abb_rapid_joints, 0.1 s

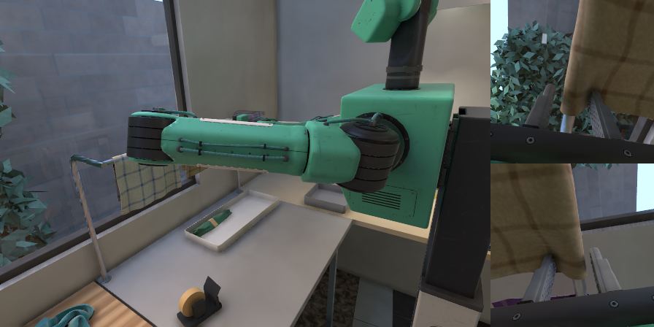R joints 68 30 -75 113 -13 -78 -12, 708 -81 487, 100 1 -1, 1 1 100, 43. L joints 99 34 -111 115 -2 -80 17, 706 116 491, 100 1 -1, -1 1 -100, 42. Torso joints 795. Base. Camera -40 773 730, 56 -75 -34, -81 -58 -5
T_ROB_R: MoveAbsJ [68.4,30.3,-74.7,112.6,-13.2,-78.3,-11.7], vmax, fine, tool0;
T_ROB_R: g_MoveTo 42.6;
T_ROB_L: MoveAbsJ [99.4,34.0,-110.7,115.0,-2.0,-80.4,17.1], vmax, fine, tool0;
T_ROB_L: g_MoveTo 41.7;
Set_torso [794.7];
Set_base [0.0,0.0,0.0];

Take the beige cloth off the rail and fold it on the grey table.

T_ROB_R: MoveAbsJ [68.8,30.5,-75.0,112.6,-12.8,-78.3,-11.5], vmax, fine, tool0;
T_ROB_R: g_MoveTo 39.6;
T_ROB_L: MoveAbsJ [100.4,33.7,-111.5,114.9,-1.5,-80.4,17.7], vmax, fine, tool0;
T_ROB_L: g_MoveTo 38.7;
Set_base [-0.1,0.0,0.0];
